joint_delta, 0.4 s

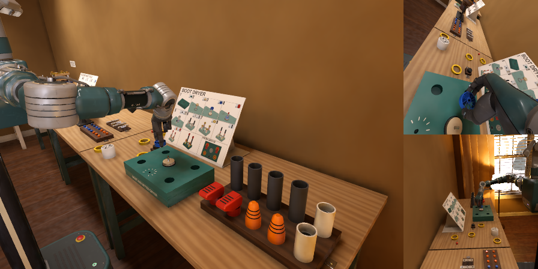R joints 72 89 -81 103 121 -61 -64, 427 -350 137, 1 1 -100, 40 92 1, 35, tips 15 21 124, 24 71 126, 6 71 125, -10 43 56, -22 42 51. Torso joints 610. Base. Camera -3 -1101 498, 60 70 -37, 74 -67 -5

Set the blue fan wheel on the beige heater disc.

R482489503389553407328485t502516497i499491498m500494498r500499500l500500500 B500500500
